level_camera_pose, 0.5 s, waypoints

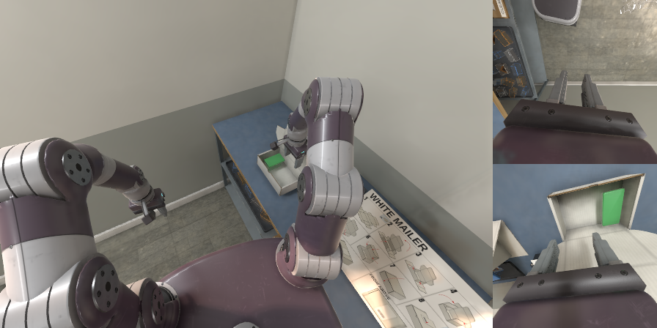R 200 640 506, 11 99 7, -45 -2 89, 65. L -320 661 268, 2 100 -4, -95 0 -30, 30. Base. Head -18 53. Camera 843, 0 80 60, 100 0 0
R550660377511599507455498589065 L420665317502600496405500470030 B500500500 E500500

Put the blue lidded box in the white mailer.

R567649357511599504468500595065
